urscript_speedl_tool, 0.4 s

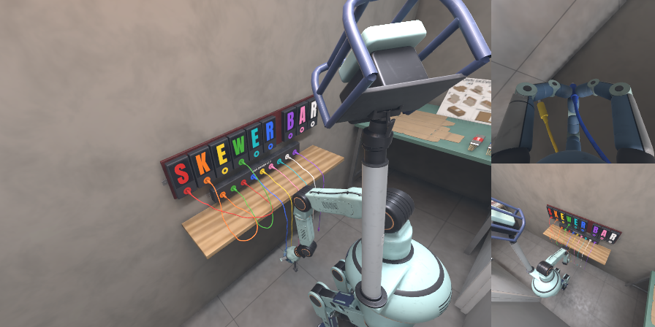R 107 1337 860, -50 81 30, -69 -59 42, 7, tips 0 -10 131, 11 6 132, -10 6 132. Base. Camera 1661, -6 56 83, 99 10 0

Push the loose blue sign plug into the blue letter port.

speedl(in_tool([-0.004, 0.016, -0.037, -0.03, 0.05, -0.19]), a=5)
rq_move(237)
set_thumb([0.000, 0.003, -0.002])
set_index([-0.005, -0.003, -0.009])
set_middle([0.006, -0.004, -0.008])
set_base([0.000, 0.000, 0.000])
